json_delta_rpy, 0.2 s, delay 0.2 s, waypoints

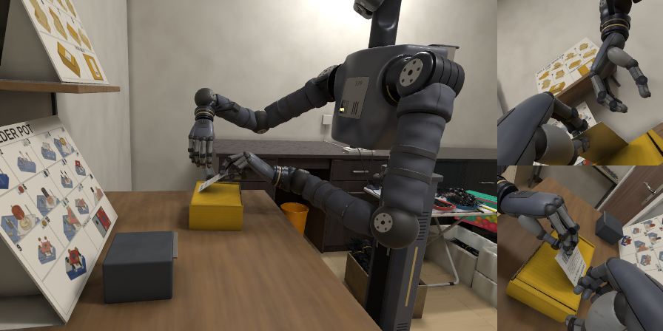R 515 -139 912, -3 2 -100, 18 98 1, 29, tips 15 25 124, 21 69 125, 4 69 125, -13 70 122, -27 72 109. L 476 -39 900, 90 -13 -42, -42 6 -91, 0, tips 15 -42 123, 24 -53 125, 7 -53 124, -10 -42 56, -22 -42 51. Base. Camera 621 859 1133, -23 -95 -22, -97 22 5

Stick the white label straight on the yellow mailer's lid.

{"right": {"position": {"x": -0.4, "y": 0.0, "z": 0.9}, "rotation": {"roll": 0.2, "pitch": 0.5, "yaw": 0.0}, "grip": 0.30, "thumb": {"thumb_x": 0.1, "thumb_y": -0.1, "thumb_z": 0.0}, "index": {"index_x": 0.0, "index_y": -0.4, "index_z": 0.0}, "middle": {"middle_x": 0.0, "middle_y": -0.3, "middle_z": 0.0}, "ring": {"ring_x": 0.0, "ring_y": 1.7, "ring_z": 0.0}, "little": {"little_x": 0.1, "little_y": -0.2, "little_z": 0.0}}, "left": {"position": {"x": -13.7, "y": 3.1, "z": -18.0}, "rotation": {"roll": 0.2, "pitch": 2.1, "yaw": 0.5}, "grip": 0.01, "thumb": {"thumb_x": 1.8, "thumb_y": -13.1, "thumb_z": -5.5}, "index": {"index_x": -2.2, "index_y": 8.6, "index_z": -3.5}, "middle": {"middle_x": -1.7, "middle_y": 6.4, "middle_z": -3.2}, "ring": {"ring_x": -0.1, "ring_y": -0.2, "ring_z": -0.3}, "little": {"little_x": 0.7, "little_y": 0.8, "little_z": 0.8}}, "base": {"forward": 0.1, "left": 0.0, "turn_left": 0.0}}
